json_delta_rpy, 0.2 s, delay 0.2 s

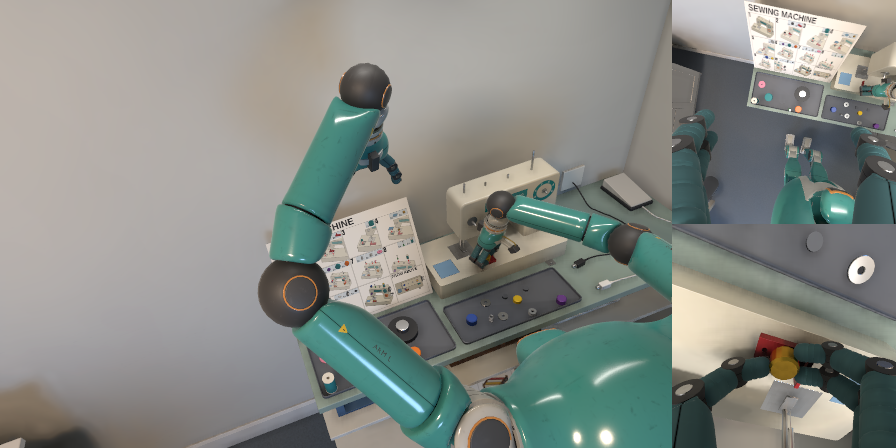R 602 -151 73, 16 5 -99, -39 92 -2, 18, tips 0 -19 129, 12 16 131, -12 16 131. L 423 230 601, 27 6 -96, 14 -99 -2, 126, tips 0 75 145, 12 -74 147, -12 -74 147. Base. Camera -246 401 1136, 75 -13 -65, -30 -94 -17

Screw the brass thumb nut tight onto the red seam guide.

{"right": {"position": {"x": -0.5, "y": 0.5, "z": -0.2}, "rotation": {"roll": 0.1, "pitch": 0.4, "yaw": 20.9}, "grip": 0.18, "index": {"index_x": 0.0, "index_y": 1.0, "index_z": -0.5}, "middle": {"middle_x": 0.0, "middle_y": 1.0, "middle_z": -0.5}}}
